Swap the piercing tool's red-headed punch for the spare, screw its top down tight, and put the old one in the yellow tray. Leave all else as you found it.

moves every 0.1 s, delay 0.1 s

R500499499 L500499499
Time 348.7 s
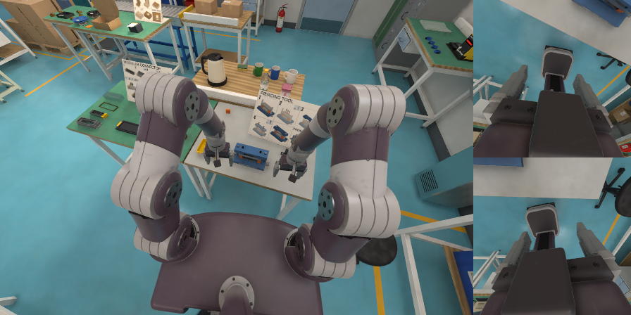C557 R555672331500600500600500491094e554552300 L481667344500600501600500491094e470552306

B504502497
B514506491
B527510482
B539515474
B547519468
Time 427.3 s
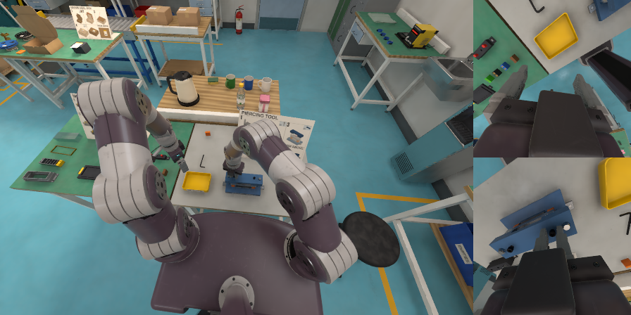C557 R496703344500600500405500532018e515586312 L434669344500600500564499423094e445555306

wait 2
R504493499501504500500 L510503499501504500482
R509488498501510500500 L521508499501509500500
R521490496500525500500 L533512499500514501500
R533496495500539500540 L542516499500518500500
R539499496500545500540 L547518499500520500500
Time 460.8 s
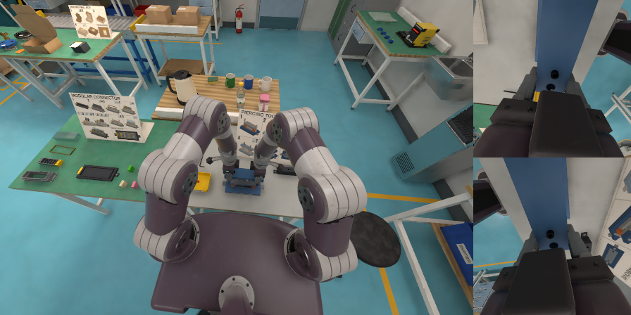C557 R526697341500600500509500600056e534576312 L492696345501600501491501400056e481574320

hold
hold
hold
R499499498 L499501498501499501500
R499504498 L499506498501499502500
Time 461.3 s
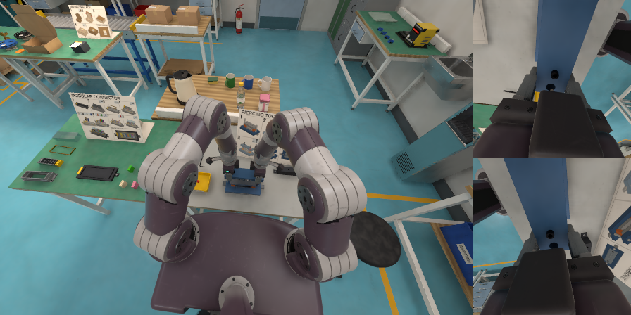C558 R526697341500600500509500600056e534577312 L492697345501600500491501400056e481575319

R499506498 L499508499
R499505499500500501500 L499507500
R500504498 L500506499
R499504498 L499506499
R499505498 L499506500
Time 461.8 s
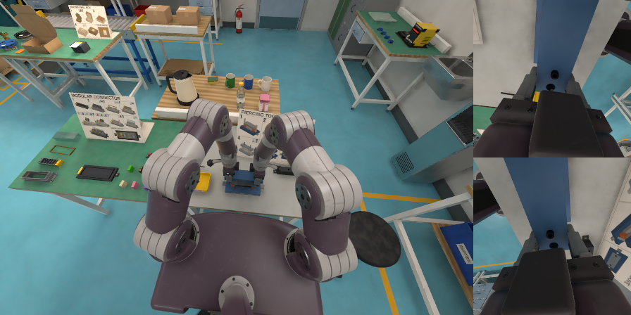C558 R526702341500600500508500600056e534581314 L492702344500600501491501400056e482579321

R499505498 L499507499
R499505498 L499507499
R499504498 L500506500
R499504498 L499506499
R499504498 L499505500
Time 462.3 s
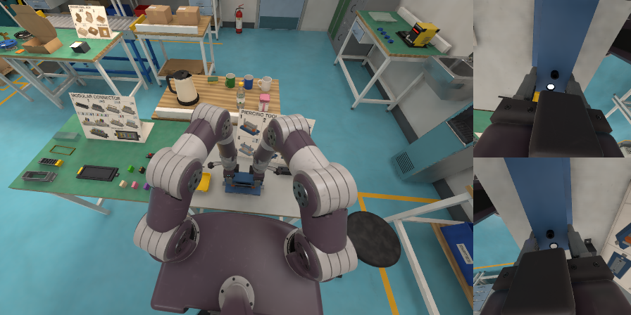C558 R526708341500600500509500600056e533585316 L492707344500600501491501400056e483584323

L499502499
R500499498
hold
hold
R500496499500500500500 L500496499500500500500
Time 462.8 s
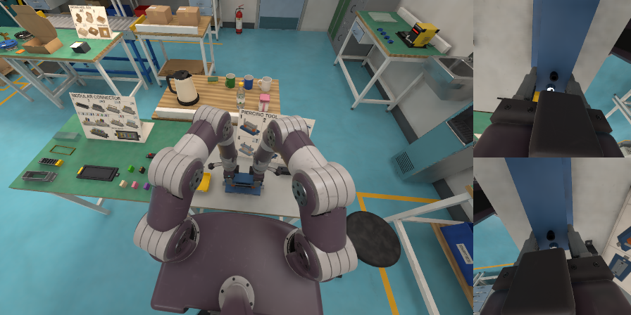C557 R526709341500600500509500600056e533587317 L492709345500600501491501400056e483585324

hold
hold
hold
L500495498
hold
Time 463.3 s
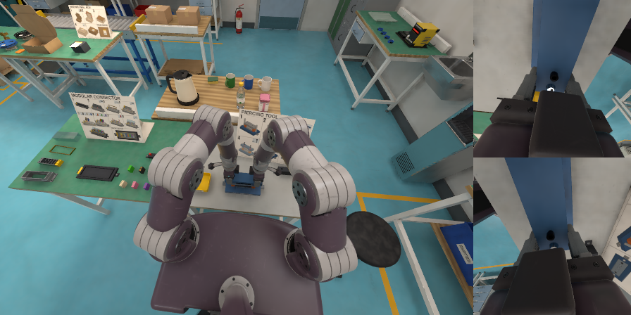C558 R526709341500600500509500600056e533586317 L492709344500600501491501400056e483585324

hold
hold
hold
R500499499500500500520 L500500499500500500520
hold
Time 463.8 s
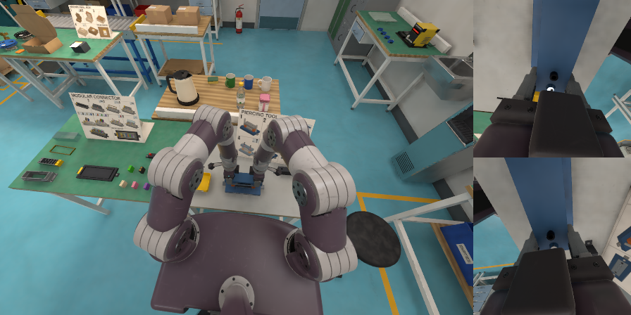C558 R526709341499600500508500600056e533586317 L492709344500600501491501400056e483585324

hold
hold
hold
hold
hold
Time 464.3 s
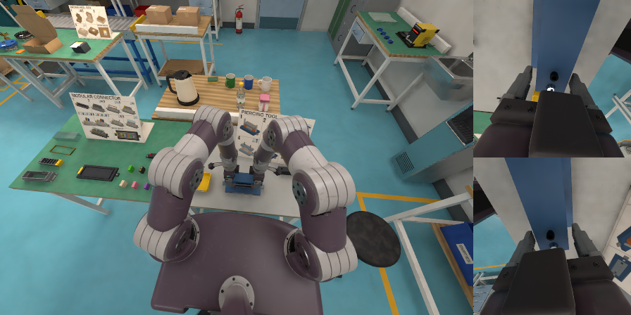C557 R526709341499600500508500600076e534587317 L492709345500600501491501400076e484585324

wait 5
R501499498
hold
R500499499
hold
hold
R500490499 L500491499
R500481499500499500500 L500481500
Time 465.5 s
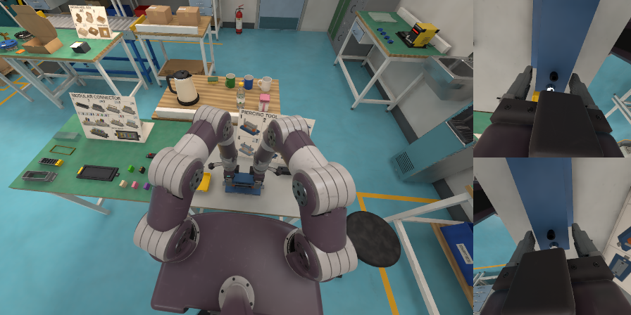C557 R526709341499600500508500600076e534587317 L492709345500600501491501400076e484586324

R499475499501495500500 L499468499501499500500
R499474498500487500500 L494459499501497500500
R498483499500470500500 L479464498500492500500
R496493500500455500500 L464474499499486500500
R495498500500448499500 L455483500499483500500
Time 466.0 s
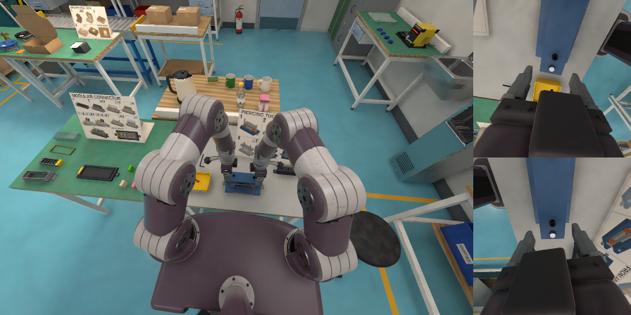C557 R526698341499600500484499599076e534577314 L487693345500600502497502400076e478571319

R495499501500447499500 L451487499499481500518
R495500500500447500500 L451488498499481501500
R495501499500446500460 L451488498500481501500
R496501499501446500460 L451487498500481501500
R497500499501451501463 L451488498500481501500
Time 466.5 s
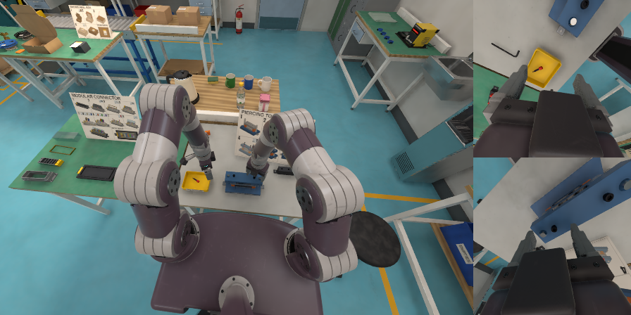C557 R523698341500600500407500538056e533578313 L462685345501600501532501405094e460563316

R498500499500470501500 L452488499500481501500
R500500499500490500500 L455488499500482501500
L464490500500486501500
L474494499499490501500
L487497498499494501500
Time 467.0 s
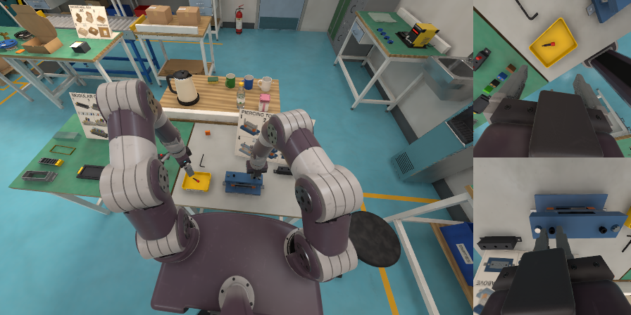C557 R522699342500600500400500491019e532578313 L438679344501600502561501421094e445559312

R501499499500500500500 L496498499500498501500
hold
hold
R500499499
hold
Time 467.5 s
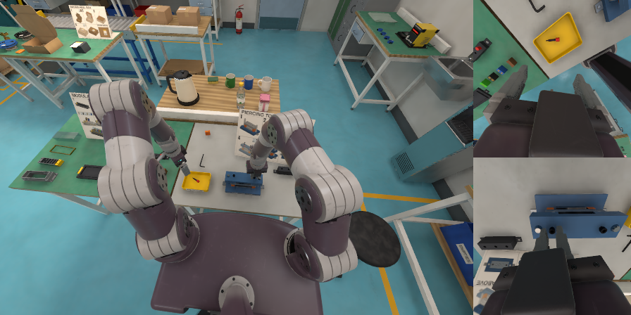C557 R522698342500600500400500491019e532578313 L434678344500600501565501424094e443559312

hold
hold
L502499499
R502500499 L503499499
hold
R501499499
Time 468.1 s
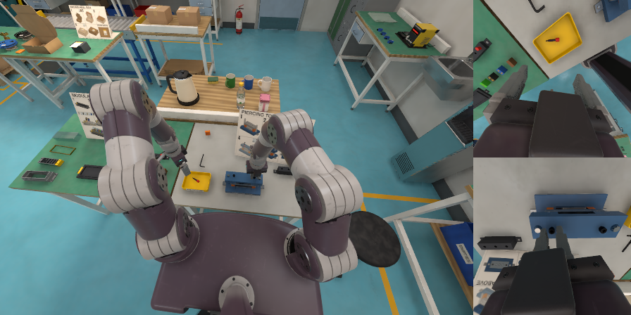C557 R522699342500600500400500491019e532578313 L434678344500600501565501424094e443559312

hold
hold
R501505499
R501509499
R501507499
hold
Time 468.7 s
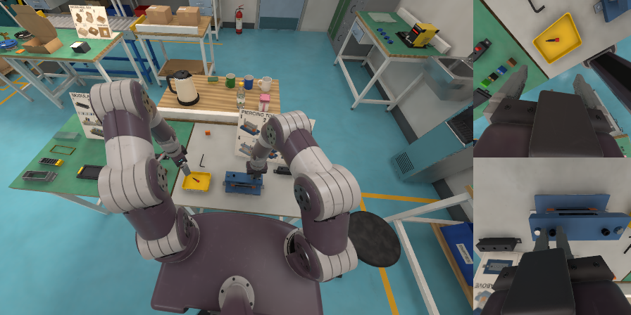C557 R523701342500600500400500491019e532580314 L434678344500600501565501424094e443559312

hold
R500498499500500500481
hold
hold
hold
R500499500501504500500
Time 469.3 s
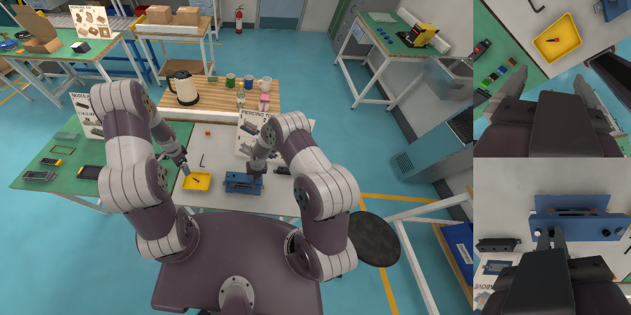C557 R522701342500600500400500491012e532581314 L434678344500600501565501424094e443559312

R500499500501522500500
R500499500500541500500
R501499500500549500500
R501499500500550500500
R501499500500551500500
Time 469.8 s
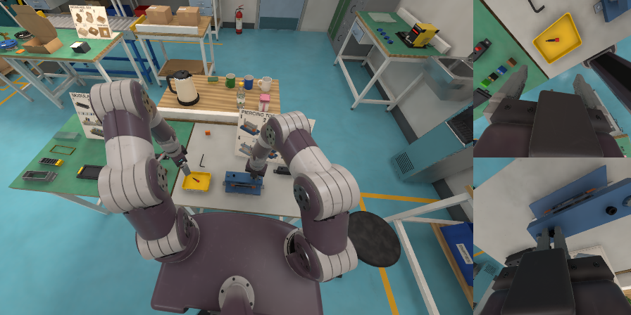C557 R522701342500600500409500542012e532581314 L434678344500600501565501424094e443559312

R501499500500551500500
R501499499500550500500
R501499499500550500500
R501499499500551500500
R501499499500551500500
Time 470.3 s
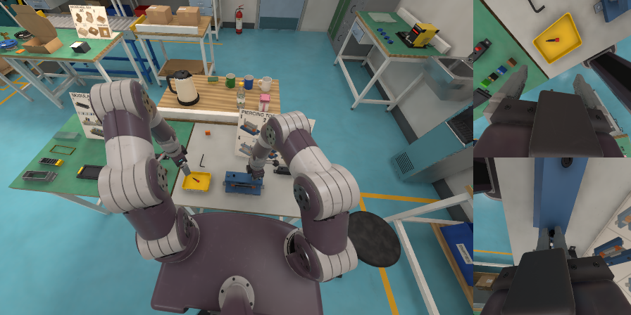C557 R522701342500600500484500599012e532581314 L434678344500600501565501424094e443559312

R501499499500551500500
R501499499500551500500
R501499498500550500500
R501499498500550500500
R501499498500551500500
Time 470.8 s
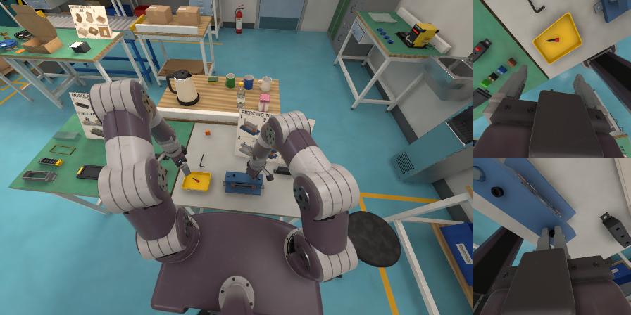C557 R522702342500600500573500568012e532581314 L434678344500600501565501424094e443559312

R501499498500551501500
R501499498500550501500
R501499498499551500500
R500499498499551500500
R500499498500551500500
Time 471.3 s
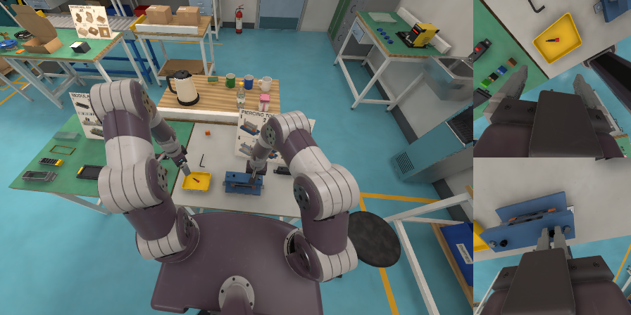C557 R523702342500600500597500477012e532581314 L434678344500600501565501424094e443559312

R500499498500550501500
R500499498500550501500
R500499498500551500500
R500499498500551500500
R500499499500551501500
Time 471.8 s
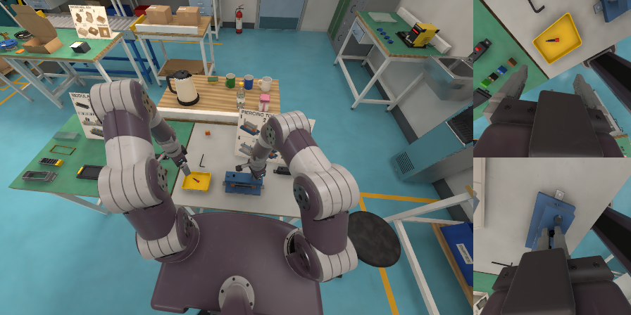C557 R523702342500600500536500407012e532581314 L434678344500600501565501424094e443559312

R500499499500551501500
R500499499500550500500
R500499499500546500500
R500499499500529500500
R500499499500510500500
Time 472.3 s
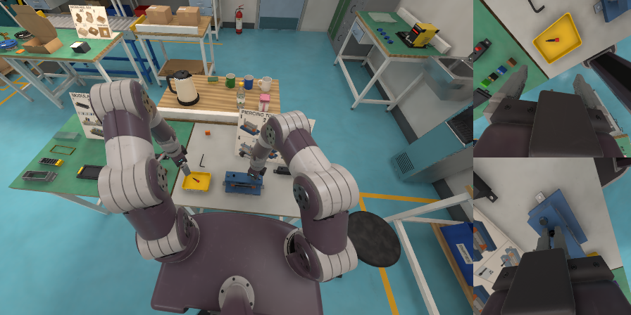C557 R523702342500600500445500417012e532581315 L434678344500600501565501424094e443559312

hold
hold
R500499499500500500510
R500499499500500500507
hold
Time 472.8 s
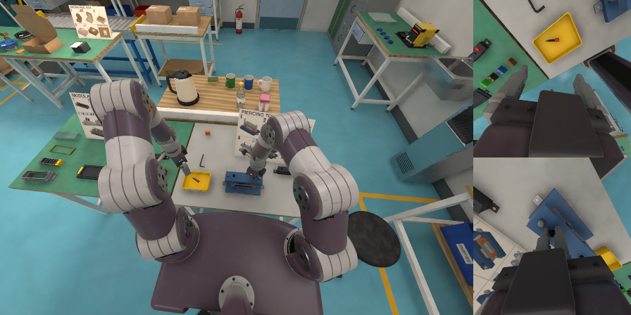C557 R522702342500600500437500422022e532581315 L434678344500600501565501424094e443559312

hold
R501499499500496501500
R501497499500488501500
R501496499500475500500
R501498499501460500500
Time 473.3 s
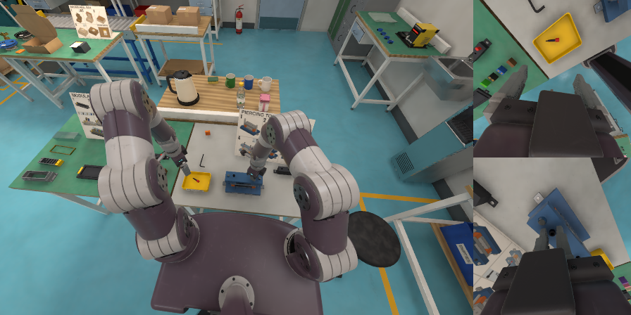C557 R522701342499600500449499414019e532580315 L434678344500600501565501424094e443559312

R500499499501451500500
R501499499500449500500
R501499499500448500500
R501499499500448500500
R500499499500448500500
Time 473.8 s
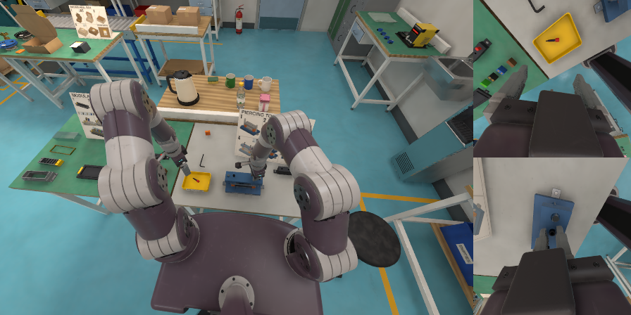C557 R523701342499600500539500408019e532580314 L434678344500600501565501424094e443559312

R500499499500448500500
R501499499501449500500
R501499499501449500500
R501500499500448500500
R501500499500448500500
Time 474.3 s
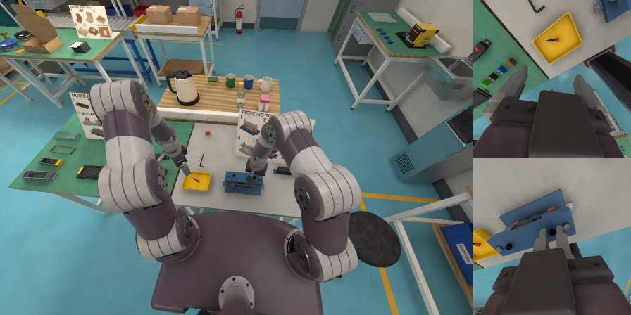C557 R522701342499600500599501483019e532580314 L434678344500600501565501424094e443559312

R501499499500448500500
R501499499500449500500
R500499499500449500500
R500499499501448500500
R501499499501448500500
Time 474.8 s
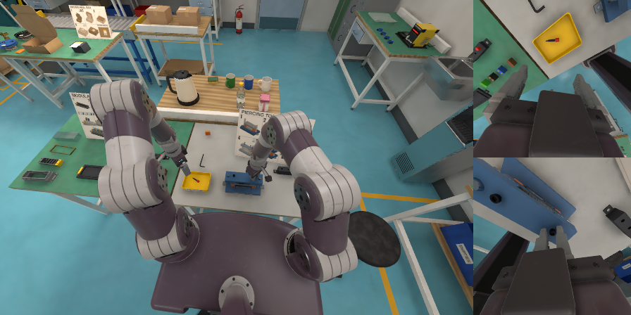C557 R522701342499600500568501573019e532580314 L434678344500600501565501424094e443559312

R501499499500448499500
R501500499500449499500
R501500499501449500500
R501499499501448500500
R501499499500448500500
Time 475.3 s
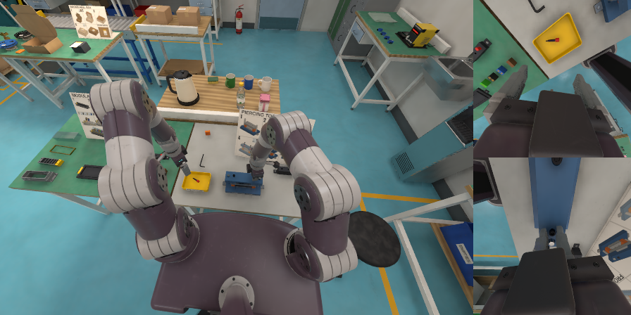C557 R523701342500600500475500597019e532580314 L434678344500600501565501424094e443559312

R500499499500449500500
R500499499500449500500
R501499499500448500500
R501499499500448500500
R501500499501456500500
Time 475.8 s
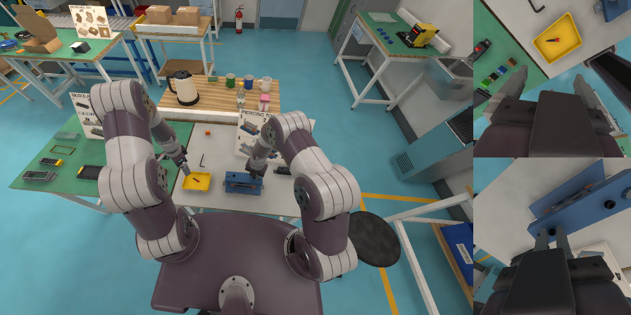C557 R523701342500600500405500531019e532580314 L434678344500600501565501424094e443559312

R501502499501469501500
R500503498500483500500
R500501499500494500500
hold
R501499499500500500500
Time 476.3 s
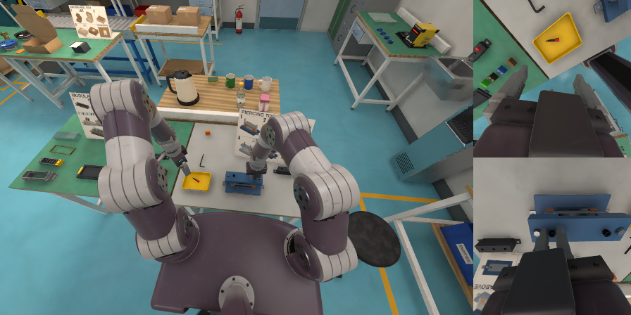C557 R522702342500600500400500491019e532581314 L434678344500600501565501424094e443559312

R501499499500500500481
R501499499
hold
hold
R501499499500512500500
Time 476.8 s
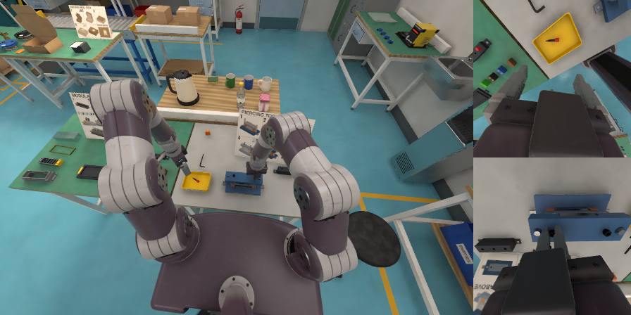C557 R523702342500600500400500491012e532581314 L434678344500600501565501424094e443559312

R501499499500533500500
R500499499500546500500
R500499499500550500500
R501499499500550500500
R501499499500550500500
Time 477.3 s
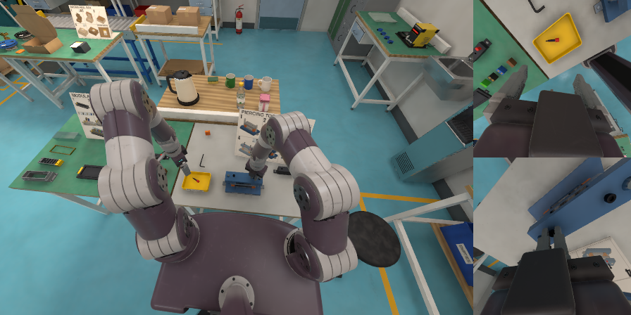C557 R522702342500600500419500559012e532581314 L434678344500600501565501424094e443559312

R501499499500551500500
R501499499500551500500
R501499499500551500500
R500499499500551500500
R500499499500550501500
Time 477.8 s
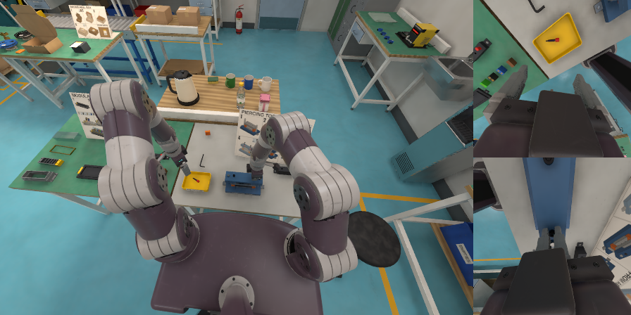C557 R523702342500600500504500600012e532581314 L434678344500600501565501424094e443559312

R501499499500550501500
R501499499500551500500
R501499499500551500500
R500499499500551501500
R500499499500550501500
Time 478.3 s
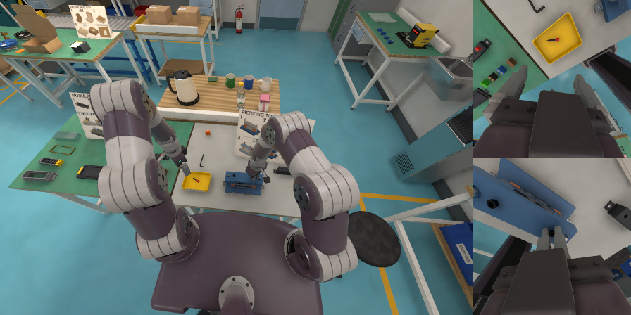C557 R523702342500600500585500552012e532581314 L434678344500600501565501424094e443559312

R500499499500550500500
R500499499500551500500
R500499499500551501500
R500499499500551501500
R500499499500551501500
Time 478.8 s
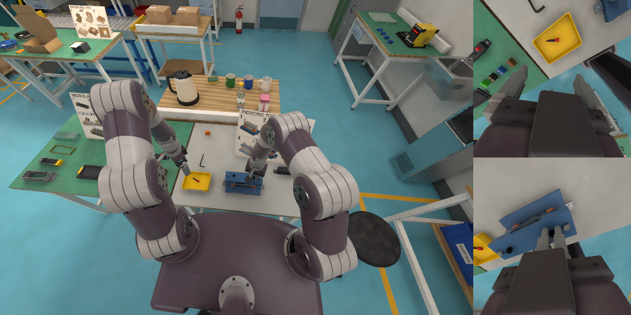C557 R522702342500600500591500459012e532581314 L434678344500600501565501424094e443559312

R500500499500550501500
R500500499500550501500
R500500499500551500500
R500500499500551500500
R500500499500550500500
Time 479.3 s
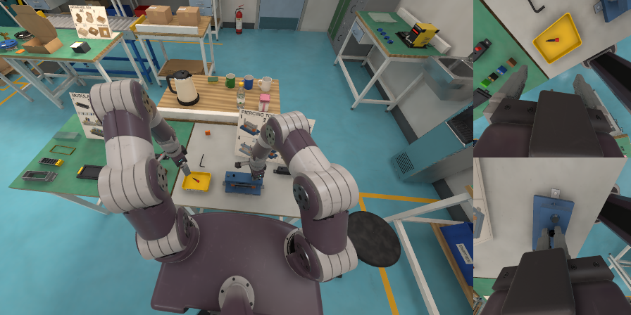C557 R522702342500600500517500401012e532581315 L434678344500600501565501424094e443559312

R500500499500550500500
R500500499500551500500
R500500499500539501500
R500500499501518501500
hold
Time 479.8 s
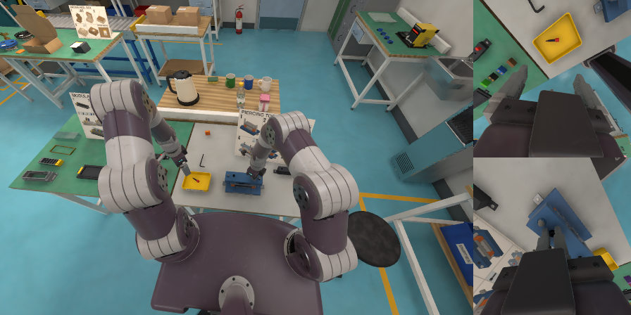C557 R522702342499600500438499421012e532581315 L434678344500600501565501424094e443559312

R500499499500500500500
hold
hold
R500499499500500500510
R500499499500500500507
hold
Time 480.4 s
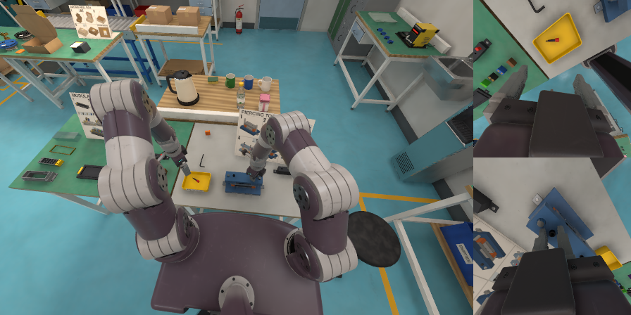C557 R522702342499600500437500422022e532581315 L434678344500600501565501424094e443559312

R501500499
R501498499500495500500
R501496499500488500500
R501495499500475500500
R501497499500460500500
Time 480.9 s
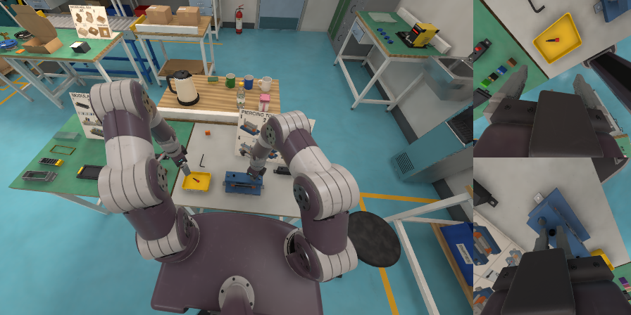C557 R522701342500600500449500414019e532581315 L434678344500600501565501424094e443559312

R501499499500451500500
R501499499500449500500
R500499499501449500500
R500499499501448500500
R501499499500448500500
